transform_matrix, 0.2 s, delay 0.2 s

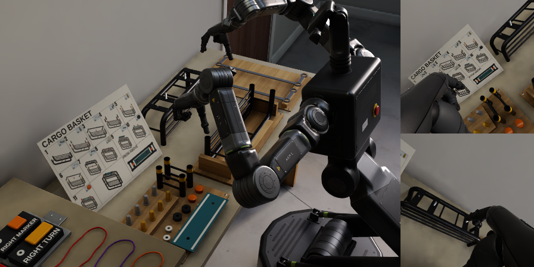R 522 34 336, 0 0 -100, 100 0 0, 96, tips 15 -12 123, 24 105 124, 6 106 125, -10 40 66, -21 39 59. L 371 417 305, -2 -1 -100, -100 3 2, 72, tips 15 12 123, 15 -106 124, 6 -43 75, -10 -40 67, -21 -39 59. Base. Camera -332 1403 1180, 45 -66 -60, -83 -56 0
right matrix: 0.000 1.000 -0.001 0.522 1.000 0.000 -0.003 0.034 -0.003 -0.001 -1.000 0.336; gripper: 0.096; thumb: 0.015 -0.012 0.123; index: 0.024 0.105 0.124; middle: 0.006 0.106 0.125; ring: -0.010 0.040 0.066; little: -0.021 0.039 0.059
left matrix: -0.032 -0.999 -0.017 0.371 -0.999 0.032 -0.007 0.417 0.008 0.016 -1.000 0.305; gripper: 0.072; thumb: 0.015 0.012 0.123; index: 0.015 -0.106 0.124; middle: 0.006 -0.043 0.075; ring: -0.010 -0.040 0.067; little: -0.021 -0.039 0.059
base: 0.000 0.000 0.000

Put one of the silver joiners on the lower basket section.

right matrix: 0.000 1.000 -0.001 0.522 1.000 0.000 -0.003 0.034 -0.003 -0.001 -1.000 0.335; index: 0.024 0.106 0.124; middle: 0.005 0.106 0.125
left matrix: -0.108 -0.994 -0.034 0.377 -0.994 0.109 -0.017 0.446 0.021 0.032 -0.999 0.296
